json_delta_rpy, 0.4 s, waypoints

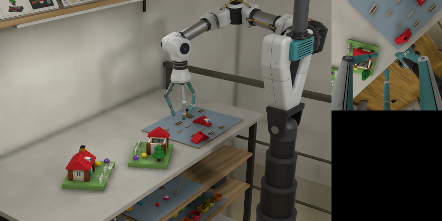R 431 93 162, -6 -1 -100, -95 -32 6, 59, tips 0 -37 200, 31 18 199, -31 18 199. Base. Camera -882 1676 1001, 62 -69 -37, -75 -66 0

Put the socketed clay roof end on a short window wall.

{"arm": {"position": {"x": -4.1, "y": -32.7, "z": -6.0}, "rotation": {"roll": -0.7, "pitch": 2.2, "yaw": 46.1}, "thumb": {"thumb_x": 0.0, "thumb_y": 0.2, "thumb_z": 0.0}, "index": {"index_x": 0.1, "index_y": 0.2, "index_z": 0.4}, "middle": {"middle_x": -0.3, "middle_y": 0.1, "middle_z": 0.1}}, "base": {"forward": -0.1, "left": 0.0, "turn_left": 0.0}}
